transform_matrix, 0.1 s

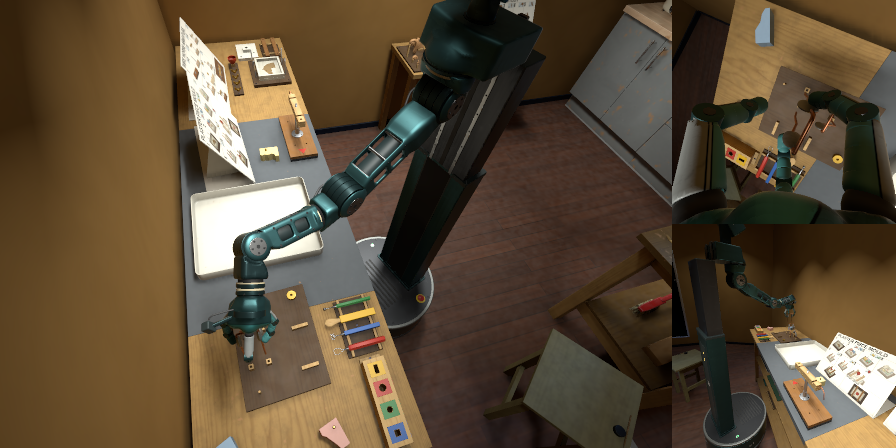R 745 164 1043, 30 25 -92, -42 -83 -37, 59, tips 0 -30 150, 35 20 152, -36 21 152. Base. Camera 756 434 1863, -38 -43 -82, -80 59 6
matrix: 0.857 -0.417 0.303 0.745 -0.494 -0.832 0.254 0.164 0.147 -0.367 -0.919 1.043; gripper: 0.059; thumb: 0.000 -0.030 0.150; index: 0.035 0.020 0.152; middle: -0.036 0.021 0.152
base: 0.000 0.000 0.000

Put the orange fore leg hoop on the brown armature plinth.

matrix: 0.853 -0.424 0.305 0.738 -0.501 -0.828 0.251 0.157 0.147 -0.367 -0.919 1.045; gripper: 0.044; index: 0.022 0.012 0.149; middle: -0.023 0.013 0.149
